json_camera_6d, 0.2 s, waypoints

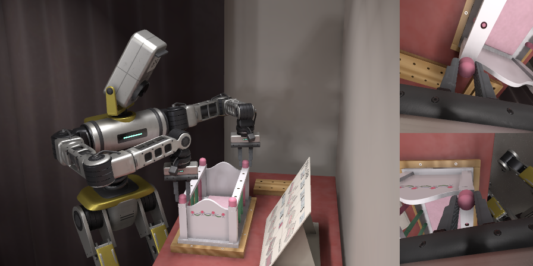R -58 217 1719, 4 94 33, -100 4 1, 26. L 177 117 1988, 4 95 32, -100 2 6, 26. Base. Camera 951, -3 -95 -32
{"right": {"position": [-0.058, 0.217, 1.719], "rotation": [0.004, 0.327, -0.945, -0.999, 0.041, 0.010], "gripper": 0.026}, "left": {"position": [0.177, 0.117, 1.988], "rotation": [-0.053, 0.319, -0.946, -0.998, 0.017, 0.061], "gripper": 0.026}, "base": [0.000, 0.000, 0.000]}

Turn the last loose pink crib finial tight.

{"right": {"position": [-0.058, 0.217, 1.718], "rotation": [-0.435, 0.309, -0.846, -0.900, -0.105, 0.424], "gripper": 0.000}, "left": {"position": [0.178, 0.116, 1.988], "rotation": [-0.309, 0.312, -0.898, -0.950, -0.067, 0.304], "gripper": 0.000}, "base": [0.000, 0.000, 0.000]}
